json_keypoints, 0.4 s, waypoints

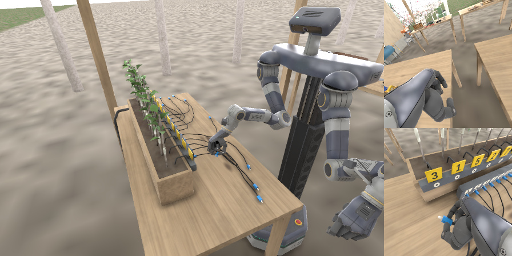R 544 28 159, 16 51 -84, 65 -70 -30, 3, tips 18 33 107, 18 58 108, 7 45 63, -10 42 56, -22 42 51. L 425 540 222, 10 -28 -96, -94 -34 0, 15, tips 17 -26 107, 17 -68 107, 6 -44 74, -10 -40 66, -22 -39 60. Base. Camera 948 721 854, -31 -78 -55, -92 39 -5
{"right": {"points": [524.0, -33.2, 260.6, 536.1, 36.2, 162.7, 551.1, 19.9, 155.8], "thumb": [18.1, 33.1, 106.8], "index": [18.3, 57.9, 108.3], "middle": [6.6, 44.7, 62.8], "ring": [-10.1, 42.2, 56.0], "little": [-21.9, 41.9, 50.7]}, "left": {"points": [412.3, 573.5, 336.5, 407.8, 534.3, 221.8, 441.2, 546.3, 221.9], "thumb": [17.3, -25.5, 106.7], "index": [17.3, -68.3, 107.4], "middle": [6.4, -43.6, 73.9], "ring": [-9.6, -40.2, 65.6], "little": [-21.5, -39.2, 59.5]}, "base": [0.0, 0.0, 0.000]}

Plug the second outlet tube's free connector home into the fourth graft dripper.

{"right": {"points": [531.9, -127.6, 257.0, 553.5, -57.5, 161.5, 562.6, -73.6, 153.9], "thumb": [18.0, 38.5, 104.1], "index": [19.1, 51.6, 105.6], "middle": [6.6, 44.0, 63.3], "ring": [-10.2, 43.1, 55.6], "little": [-21.6, 41.8, 50.7]}, "left": {"points": [412.4, 573.7, 336.3, 408.1, 534.6, 221.6, 441.2, 546.6, 221.7], "index": [17.3, -68.4, 107.3], "middle": [6.5, -43.7, 73.8], "ring": [-9.6, -40.1, 65.1], "little": [-21.3, -38.8, 59.3]}}
